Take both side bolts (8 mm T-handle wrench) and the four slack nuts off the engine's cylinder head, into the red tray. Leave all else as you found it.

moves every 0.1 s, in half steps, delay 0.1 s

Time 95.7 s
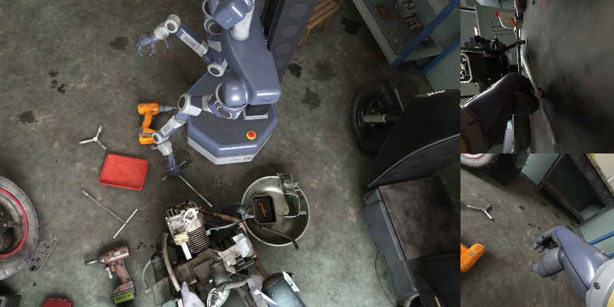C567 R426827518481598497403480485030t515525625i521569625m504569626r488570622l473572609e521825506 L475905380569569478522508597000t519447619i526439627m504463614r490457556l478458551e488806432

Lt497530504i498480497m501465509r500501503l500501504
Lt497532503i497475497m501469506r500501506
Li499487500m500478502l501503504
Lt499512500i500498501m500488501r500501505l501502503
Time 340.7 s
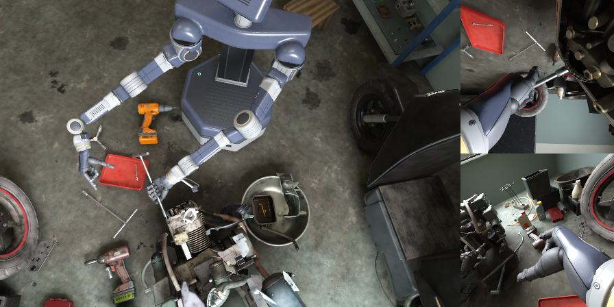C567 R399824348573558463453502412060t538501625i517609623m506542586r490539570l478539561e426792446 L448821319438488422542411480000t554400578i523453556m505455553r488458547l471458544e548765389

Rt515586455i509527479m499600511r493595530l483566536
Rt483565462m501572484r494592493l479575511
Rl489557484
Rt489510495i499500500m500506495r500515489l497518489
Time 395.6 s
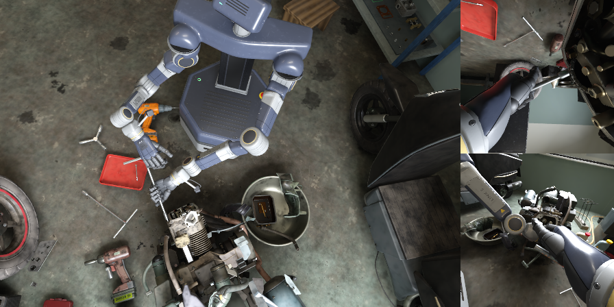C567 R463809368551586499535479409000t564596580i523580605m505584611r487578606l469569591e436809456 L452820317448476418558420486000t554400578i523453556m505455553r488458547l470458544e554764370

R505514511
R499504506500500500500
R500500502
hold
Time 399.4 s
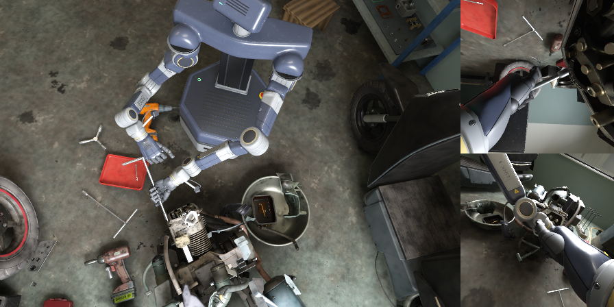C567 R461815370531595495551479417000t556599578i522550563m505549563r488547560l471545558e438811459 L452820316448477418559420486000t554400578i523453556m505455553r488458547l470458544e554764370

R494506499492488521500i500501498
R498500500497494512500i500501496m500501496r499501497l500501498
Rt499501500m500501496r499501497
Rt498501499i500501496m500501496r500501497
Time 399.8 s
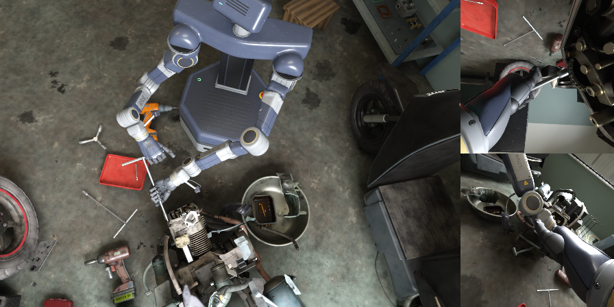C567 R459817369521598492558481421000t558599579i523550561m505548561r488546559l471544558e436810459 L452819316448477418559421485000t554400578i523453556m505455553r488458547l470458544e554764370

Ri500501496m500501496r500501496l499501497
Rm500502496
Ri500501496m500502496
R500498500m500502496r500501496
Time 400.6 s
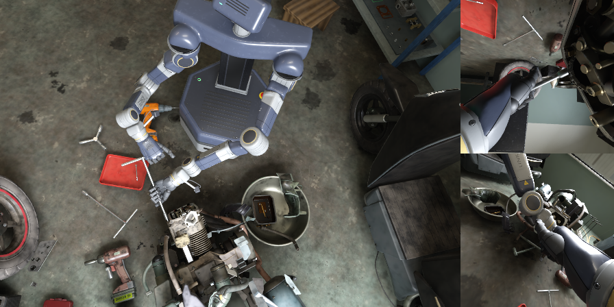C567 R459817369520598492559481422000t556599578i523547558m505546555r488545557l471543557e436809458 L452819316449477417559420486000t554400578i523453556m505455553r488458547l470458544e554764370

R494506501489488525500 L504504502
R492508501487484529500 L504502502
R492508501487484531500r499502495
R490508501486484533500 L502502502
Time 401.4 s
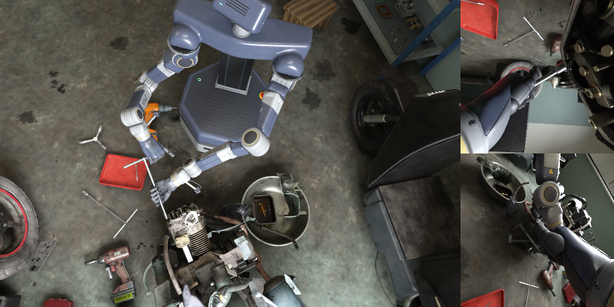C567 R454820369494598480575491435000t560598579i523547557m505545554r487544554l471544554e435809460 L453820316447477418559421484000t554400578i523453557m505455553r488458547l470458544e555764370

R492504501490488521500r500502497l500501498
R496504502492492517500r500502497
R498500500495494511500r500502497 Ll500498499
R500498500497496508500t498501500r500502497
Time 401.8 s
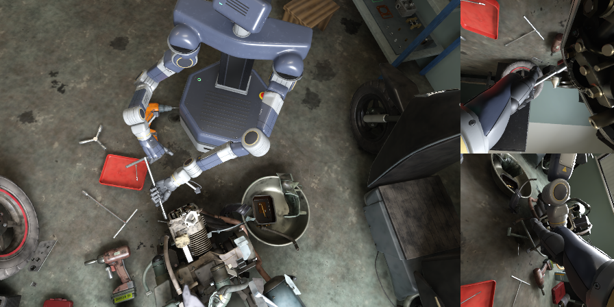C567 R452822368484595474581497441000t566595580i523547557m505545553r488543552l471544553e435809461 L453820316447477419559421484000t554400578i523453557m505455553r488458547l471458543e556765370

Rr500502497
Rr500502497
Rr499502497
Rr499502497
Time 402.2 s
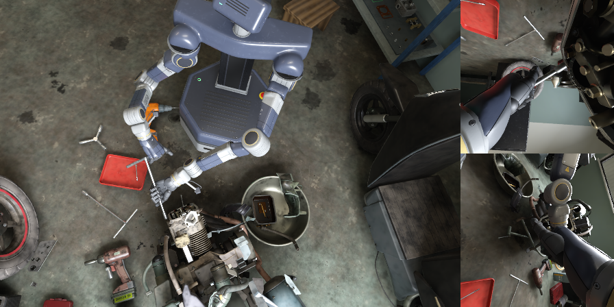C567 R451822368482595473582499442000t566595580i523547557m505545553r488543550l471544553e435809461 L453820316447477419559421484000t554400578i523453557m505455553r488458547l471458543e556765370

Rr500502497
Rr500502497
hold
hold
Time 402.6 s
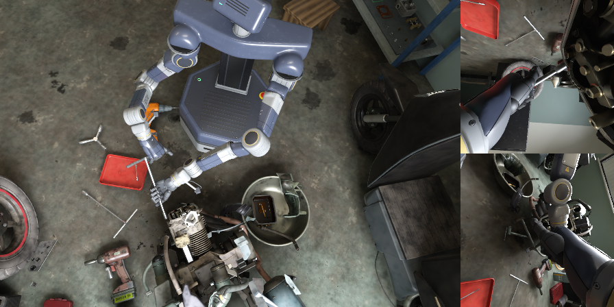C567 R451822368482595473582499442000t566595580i523547557m505545553r488542547l471544553e435809462 L453820316447477419559421484000t554400578i523453557m505455553r488458547l471458543e556765370

R497498512494500497500 L495492510
R491500523490498495500 L490486521e488492503
R489500527489498495500 L487482525
R489500525488498497500i500501497m500502496r500502498e530516536 L489484523
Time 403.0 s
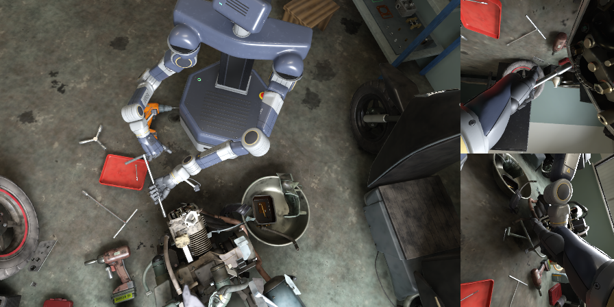C567 R450822371486594468582493443000t566595580i523547557m505545553r488542547l471544553e438811465 L451818319447477419559421484000t554400578i523453557m505455553r488458547l471458543e555764370

R492500515492500499500i499498507m500498509r500497510l500499508e520508522 L494488515
Ri499506531m500505535r501501533l500507527e505502509
R502500500500500500500i500529546m500532555r500524553l498520534
Rm500537543r499539546l497525526 L500498500
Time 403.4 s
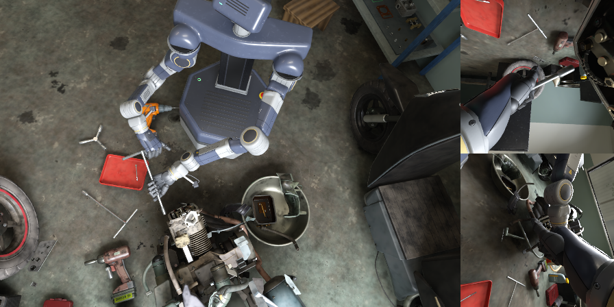C567 R449822373487592464582489444000t565595580i520547578m505544578r489539570l471545573e442813470 L450817321447476418559420485000t554400578i523453557m505455553r488458547l471458544e554762370

Ri503526515m500529520r498534524
R500498502i500513504m500516505r499516506l499508503
Rr499506501
hold
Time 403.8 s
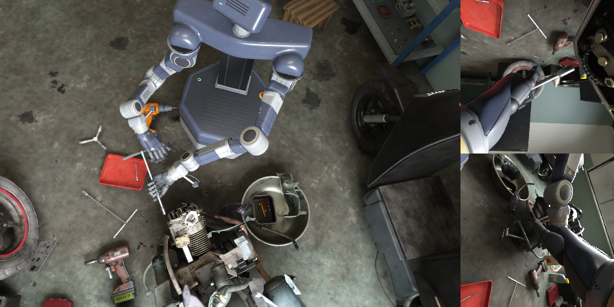C567 R449822374487592464582489444000t565595580i524579604m505581611r487576606l469568591e442813470 L450817321447476418559420486000t554400578i523453557m505455553r488458547l471458544e554762370

Rr500502500l500501500
Rt499500500
hold
hold
R508492497
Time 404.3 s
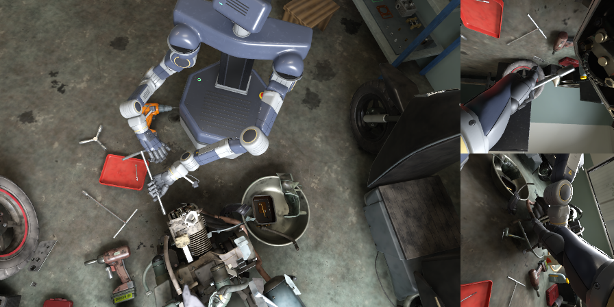C567 R449822374487592464582489444000t564596580i524581605m505584611r487579606l469569591e442813470 L450817321448476418559420486000t554400578i523453557m505455553r488458547l471458544e554762370

R516478498
R519448512
R517424526
R504434535500502500500
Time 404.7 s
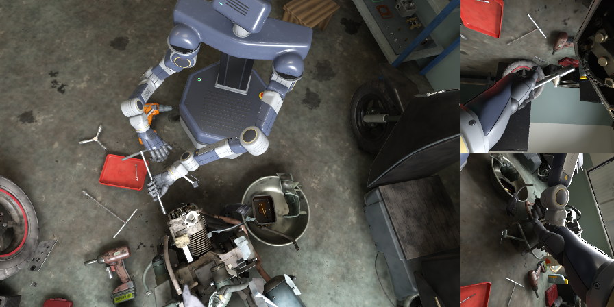C567 R451817374487592464582490444000t564596580i524581605m505584611r487579606l469569591e440812469 L450817321448476418559420486000t554400578i523453556m505455553r488458547l471458544e553762370

R488462539502506498500
R463502544504512496500t501500500
R445534544505516494500
R441552540505518494500
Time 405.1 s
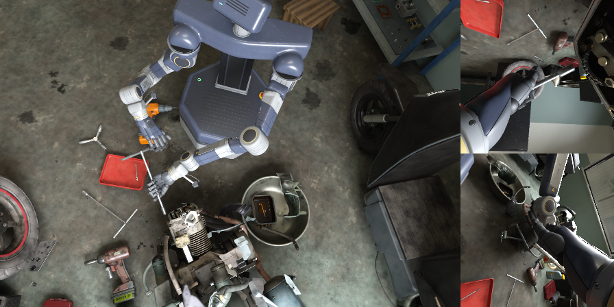C567 R448809383486593466579489440000t564596580i524581605m505584611r487579606l469569591e439810472 L450817321448476418559420486000t554400578i523453556m505455553r488458547l471458544e553762370

R450554533507516495500r500499500e559530513
R472534519504510496500e538520498 Le512520499
R491512505e512508497 Le524540499
Le526546499
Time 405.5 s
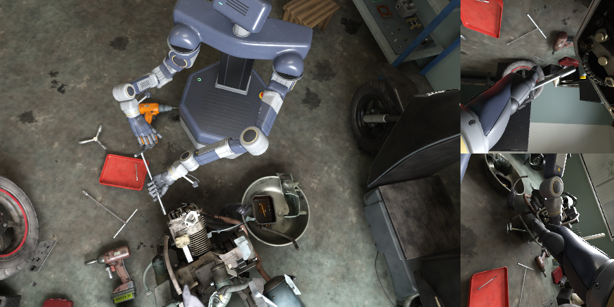C567 R438819390487595470571488431000t565595580i524581605m505584611r487578606l469569591e451816476 L450817322448476418559420486000t554400578i523453556m505455553r488458547l471458544e554764370

L500496502e524544503
Le521546506
Le519546510
Le517544512
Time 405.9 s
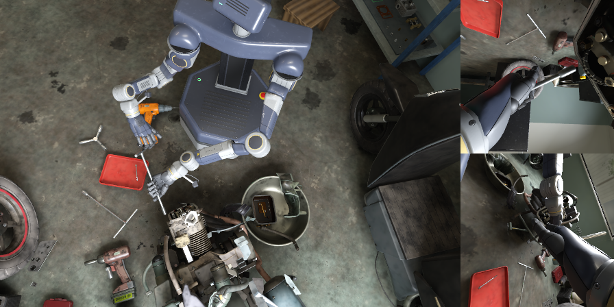C567 R438819390487595470571488431000t565595580i524581605m505584611r487578606l469569591e450816476 L450817321448476418559420486000t554400578i523453556m505455553r488458547l471458544e560774371

Le515542514
R500508500502504500500e511508493 L499490506e509528509
R496532496504512496500r500501501e545522479 L496472518500502498500
R501554488505518494500e572532466 L493452531498502496500
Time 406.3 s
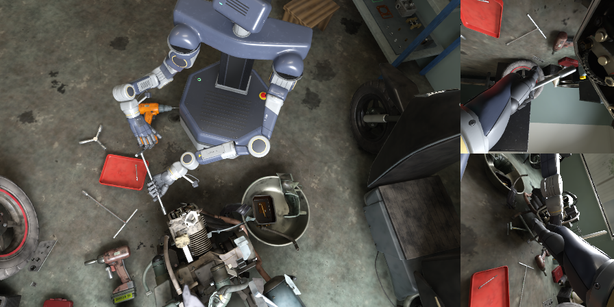C567 R438820389486595471571489430000t565595580i524581605m505584611r487578606l469569591e451817475 L450816322448476418558420486000t554400578i523453556m505455553r488458547l471458544e563783373

R519566472507522493500e578530466 L487430547497500494500
R541572454511522493500e574524464 L485418565501502494500
R561578440515518494500l500502501e562514469 L496420572508504497500
R568580435517516494500r499500500 L522436559512500497500
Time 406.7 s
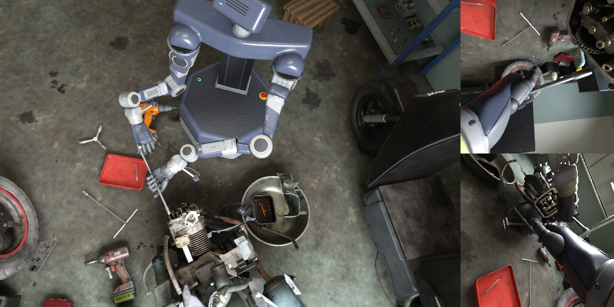C567 R439831385487596474556485418000t565596580i523581605m505584611r487579606l468568591e470824468 L450804327445471422552414496000t555400578i523455556m505456552r488458547l471458544e563774369

R567580437517518494500 L552454538514498500500
R572588433521518492500r499499499 L570462536522500504500
R572594433525518491500r500499499 L583470531531502507500
R572592433525516491500l502499500 L589478530535506508500
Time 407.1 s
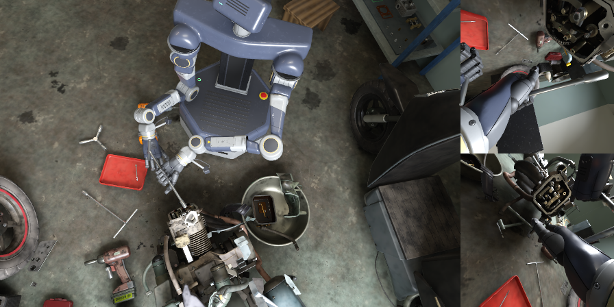C567 R451845372489597478540484410000t565596580i523581605m505584611r486579606l467570592e484825465 L463795330444465424542410511000t555400578i523460553m505457550r488458547l471457546e573766365

R555572442519520496500 L616488485518496500500
R555566442513522493500 L612490488508498497500
R555566440509522493500 L612490490503498494500
R555566440509524493500 L612490490501500494500
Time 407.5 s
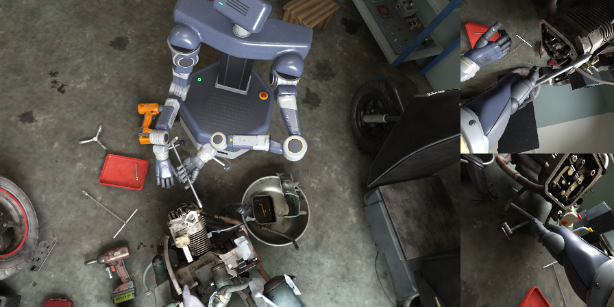C567 R465863359494599492525494403000t565596580i523581605m505584611r487578606l469569592e471824463 L484791332442473423542409501000t554400578i523453556m505455553r488458547l471458544e596761364

R555566440507524493500 L612490490499500494500
R549560443505522492500 L612490490497498492500
R539546456503518494500 L612490490495498491500
R526528469500512496500 L610488490495500491500
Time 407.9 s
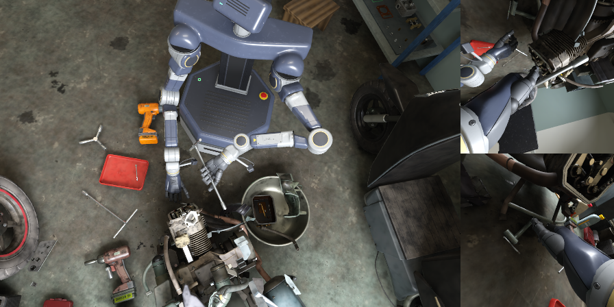C567 R476878347498600499508500400000t565596580i523581605m505584611r487578606l469569592e461821449 L508789330441474424536407503000t554400578i523453556m505455553r488458547l471458544e619754371

R512512485 L610490490495500491500
L610488490495500491500
L608488492495500491500
L608488492495500491500
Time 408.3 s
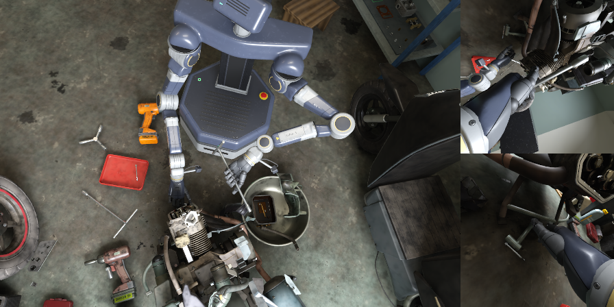C567 R480882343500600500503500400000t565596580i523581605m505584611r487578606l469569592e460820444 L532787328439474425530405508000t554400578i523453556m505455553r488458547l471458544e639747386

L608490490495498491500
L608488492495498491500
L606488491493500493500
L598488491493500493500
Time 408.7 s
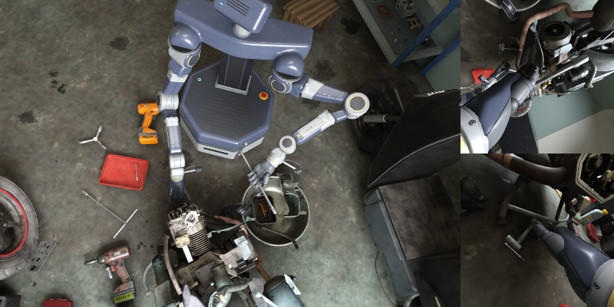C567 R480882343500600500503500400000t565596580i523581605m505584611r487578606l469569592e460820444 L556785326438475426524404513000t554400578i523453556m505455553r488458547l471458544e652741406

L577490492497500494500
L551492496498500496500
L524496499
hold
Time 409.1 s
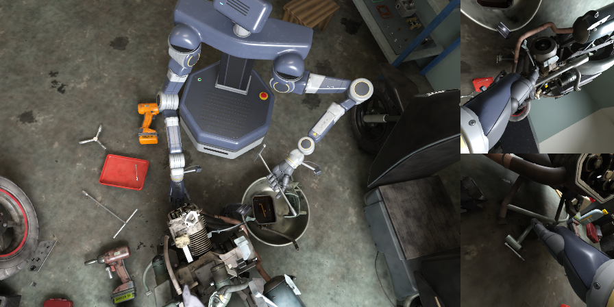C567 R480882343500600500503500400000t565596580i523581605m505584611r487578605l469569592e460820444 L573783325436474427520403517000t554400578i523453556m505455553r488458547l471458544e657741421

hold
hold
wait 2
R498500500 L496498502
L496498502500500498500
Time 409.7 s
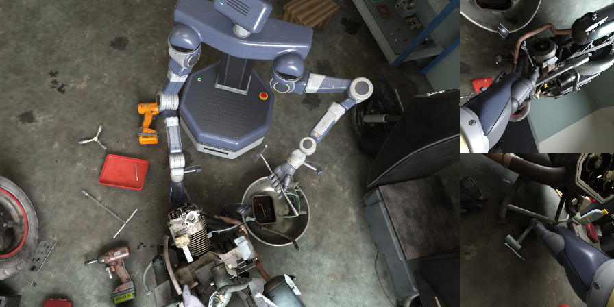C567 R480882343500600500503500400000t565596580i523581605m505584611r487578606l469569592e460820444 L574783325436474427520404517000t554400578i523453556m505455553r488458547l471458544e657742421

hold
hold
Rt501499500i500500501
Rt510484511i498504510m500493498r500497500
Rt508453530i495513518m500476489r501486494l501493497
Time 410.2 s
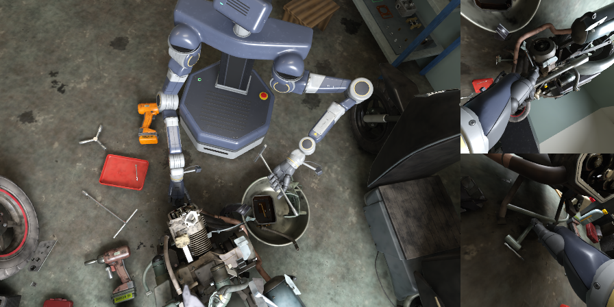C567 R479882343500600500503500400000t565595580i523581605m505584611r487578606l469569592e460820444 L573783325436474428519403517000t554400578i523453556m505455553r488458547l471458544e657742421

Rt484425542i493520516m500467478r502470481l504480489
Rt443412530i494515508m501470473r503469470l508474480
Ri497509500m501485480r502480470l506479476
Rt465468499l507491483
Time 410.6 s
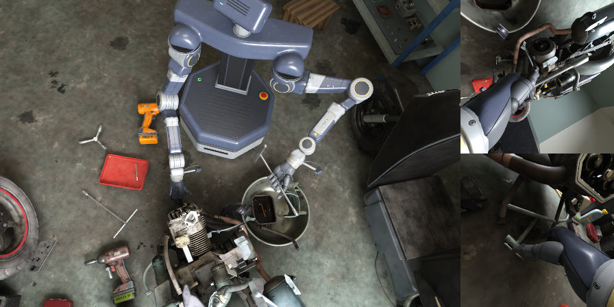C567 R479882343500600500503500400041t552520624i517602625m505550589r488548586l471548580e460820444 L573783325436474427519403517000t554400578i523453556m505455553r488458547l471458544e657742421

Rt488489497m500498493
Rm500499495r501499497l502500495
hold
Rl501500498
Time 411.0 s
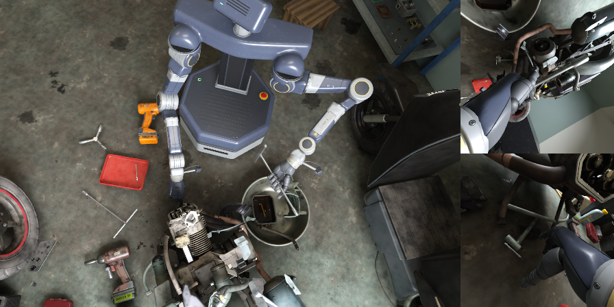C567 R479882343500600500503500400072t516488623i516605623m506544576r490541567l478539562e460820444 L573783325436474427519403517000t554400578i523453556m505455553r488458547l471458544e657742421

Rl500500499
Rl500500499
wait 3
R500504500500502500500t499508501i499485502
R500512498500504500500t499512502i499481497
R500522496500506500500t500513501i500484494
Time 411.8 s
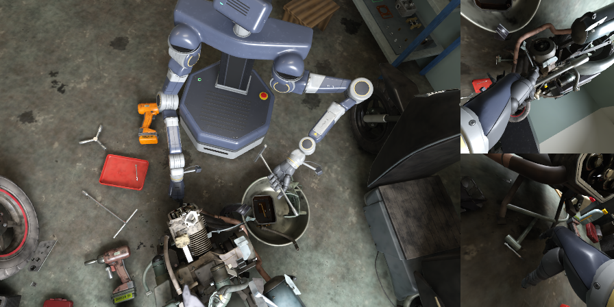C567 R479882343500600500502500400068t515490624i515601624m506544575r491540566l479539560e460820444 L573783325436474427519403517000t554400578i523453556m505455553r488458547l471458544e657742421

R501528494500510500500t500510497i501487483
R499532494500510500500t500510491i501489486
R499532494500510500500t500512484i501490492
R499532494500510500500t501510486i502490499
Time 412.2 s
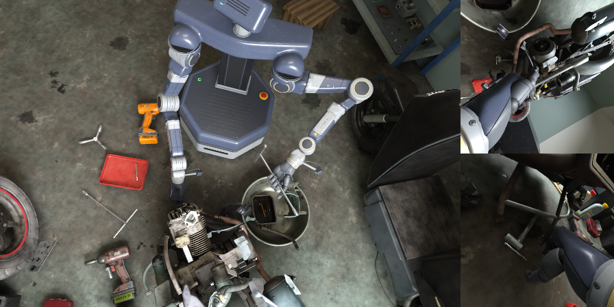C567 R479888341500600500496500400039t515507621i516577609m506544575r491540566l479539560e461819441 L573783325436474427519403517000t554400578i523453556m505455553r488458547l471458544e657742421

R501532494498510500500t501511491i501489500
R499532494498510500500t501510496i500495499
R499532494500510500500t501509499i500496500
R498524496500508500500t501509499
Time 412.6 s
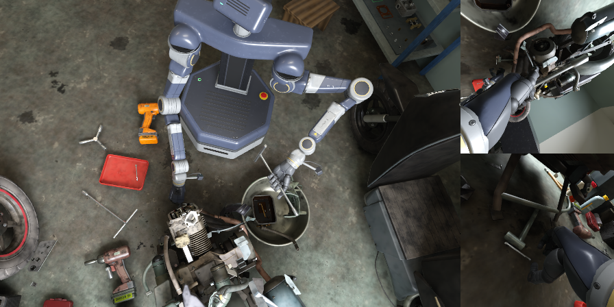C567 R479896340500600500489500401019t516521607i517566608m506544574r491540566l479539560e463819438 L573783325436474427519403517000t554400578i523453556m505455553r488458547l471458544e657742421

R500516498t500503500i500499500
R500506498498502500500t500504498i502490496m500500498r499500498l500500499
Rt500499500i500499500m501500500r499500500l501500500
Rt501503499i501496499m501500500r500500499
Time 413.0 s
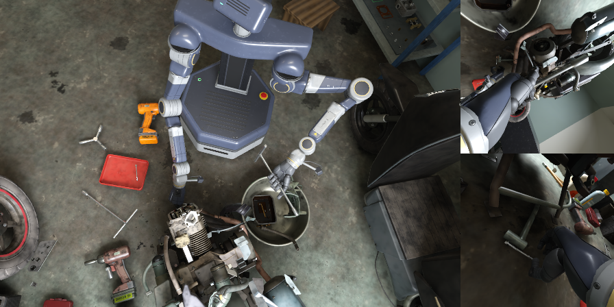C567 R479900339500600500485500401010t517528606i518562607m506544574r490540566l478539559e464818435 L573783325436474427519403517000t554400578i523453556m505455553r488458547l471458544e657742421

Rt500501501i499504502m500500501r500500501
Ri499503501
hold
R500500500i500501500
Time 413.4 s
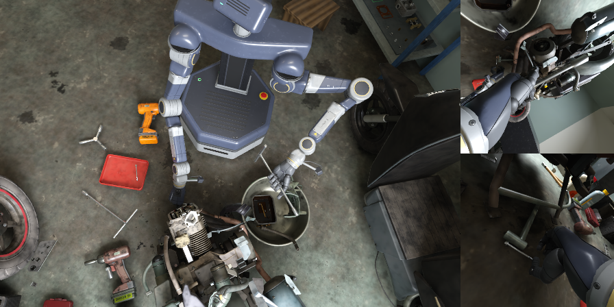C567 R479900339500600500485500401008t517530606i518563608m506544574r490540566l479539560e464818435 L573783325436474427519403517000t554400578i523453556m505455553r488458547l471458544e657742421

R500510500
R502520500
R502532500
R502540500
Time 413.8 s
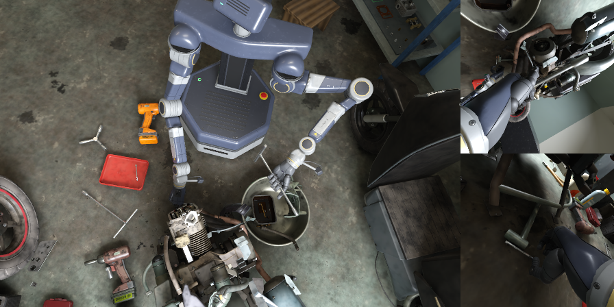C567 R479902339500600500485500401009t517530607i518564608m506544574r490540566l479539560e465818434 L573783325436474427519403517000t554400578i523453556m505455553r488458547l471458544e657742421

R502536500
R500528500
R500520500
R500510500
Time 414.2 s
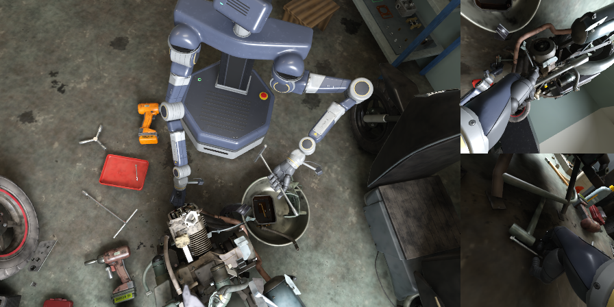C567 R480910339500600500485500401009t517530607i518564608m506544574r490540566l479539560e467816429 L573783325436474427519403517000t554400578i523453556m505455553r488458547l471458544e657742421

R500504500
hold
R500500502
hold
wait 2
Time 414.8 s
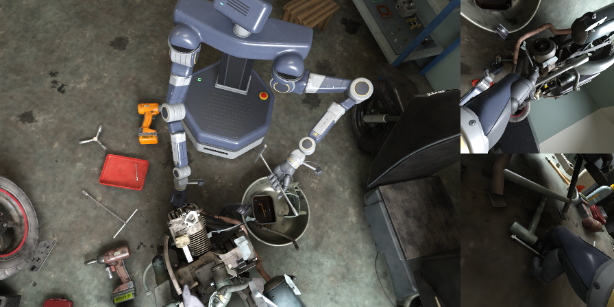C567 R480912339500600500485500401009t517530607i518563608m506544574r490540566l479539560e468816428 L573783325436474427519403517000t554400578i523453556m505455553r488458547l471458544e657742421

Rt500504500i500496500
Rt500505500i500495500
hold
Ri500495500
Rt500501500
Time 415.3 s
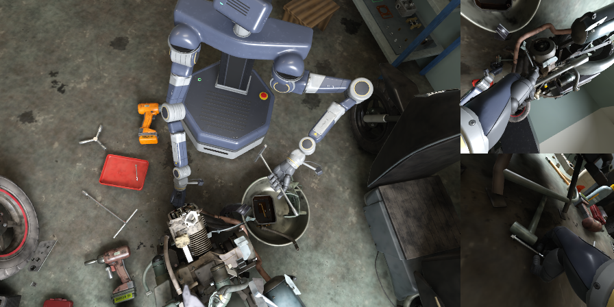C567 R480911339500600500485500401002t517535607i518560608m506544574r490540566l479539560e468816428 L573783325436474427519403517000t554400578i523453556m505455553r488458547l471458544e657742421

Rt500502500i500495500
Rt500502500i500495500
Rt500503500i500495500
Rt500503500i500495500
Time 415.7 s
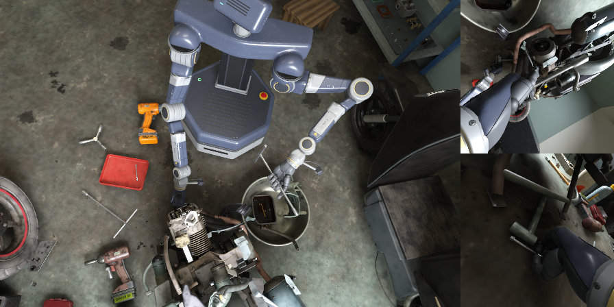C567 R480911339500600500485500401000t517537607i519555608m506544574r490540566l479539560e468816428 L573783325436474427519403517000t554400578i523453556m505455553r488458547l471458544e657742421

Rt500499499i500499499
Rt501501498i501498498m500500499r500500499l500500499
Rt501502497i501497497m500500497r500500497l500500497
Ri501497499
